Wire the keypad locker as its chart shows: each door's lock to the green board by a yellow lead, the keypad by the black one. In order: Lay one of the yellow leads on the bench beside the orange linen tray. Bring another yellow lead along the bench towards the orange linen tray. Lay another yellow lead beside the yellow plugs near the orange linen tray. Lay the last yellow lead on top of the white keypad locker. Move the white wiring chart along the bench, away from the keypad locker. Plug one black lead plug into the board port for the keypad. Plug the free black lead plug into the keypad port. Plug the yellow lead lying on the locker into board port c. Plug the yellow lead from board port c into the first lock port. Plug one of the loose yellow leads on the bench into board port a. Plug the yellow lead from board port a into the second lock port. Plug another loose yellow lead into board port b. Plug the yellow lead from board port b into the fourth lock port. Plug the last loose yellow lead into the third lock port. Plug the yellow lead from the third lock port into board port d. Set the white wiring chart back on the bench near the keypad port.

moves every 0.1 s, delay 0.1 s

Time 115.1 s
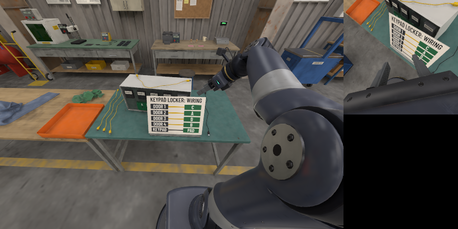C545 R535575365448577538560500580056e545528260 E500545

B525537488
B523534489
B520530491
B517526492
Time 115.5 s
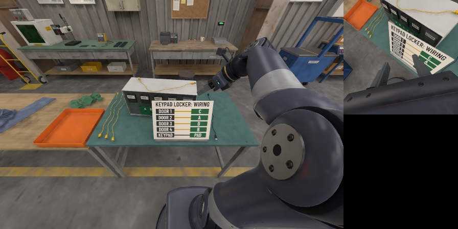C545 R535575365449577538560500580056e545528261 E500545

B515523493
B512519494
B510515495
B507511497
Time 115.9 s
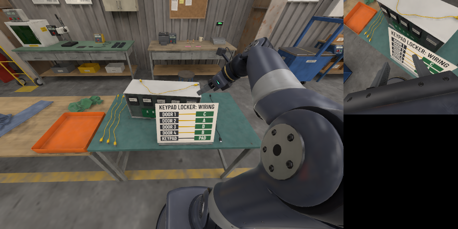C545 R535575365449577538560500580056e544528261 E500545

B505507498
hold
hold
hold
